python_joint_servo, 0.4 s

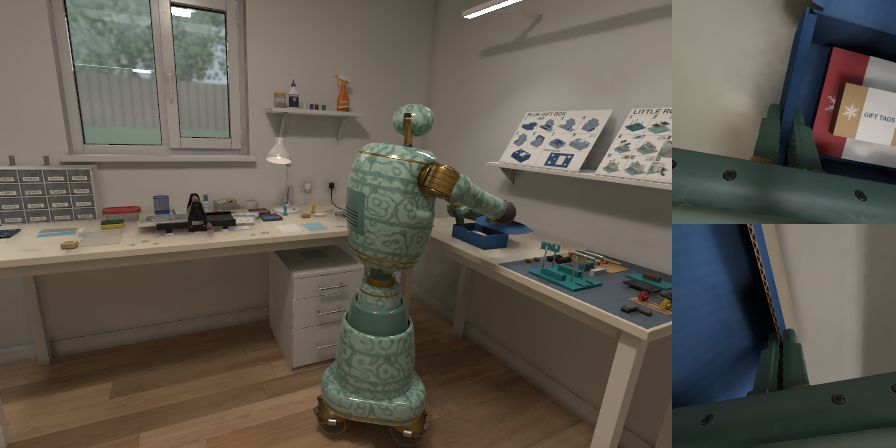R joints 75 7 -85 76 24 -81 17, 687 3 109, 92 0 -39, 39 2 92, 2. L joints 102 33 -112 109 87 -79 108, 514 133 48, 33 0 -94, 2 -100 0, 9. Torso joints 302. Base. Camera -712 -1257 501, 36 90 -26, 93 -36 4
right.servo_j([1.316, 0.129, -1.476, 1.323, 0.411, -1.411, 0.289])
right.gripper.move(0.002)
left.servo_j([1.779, 0.568, -1.956, 1.898, 1.527, -1.376, 1.877])
left.gripper.move(0.009)
torso.move(0.302)
base.move(0.000, 0.000, 0.000)

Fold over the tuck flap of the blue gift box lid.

right.servo_j([1.357, 0.191, -1.388, 1.592, 0.584, -1.681, 0.296])
right.gripper.move(0.003)
left.servo_j([1.777, 0.566, -1.957, 1.892, 1.528, -1.375, 1.877])
left.gripper.move(0.008)
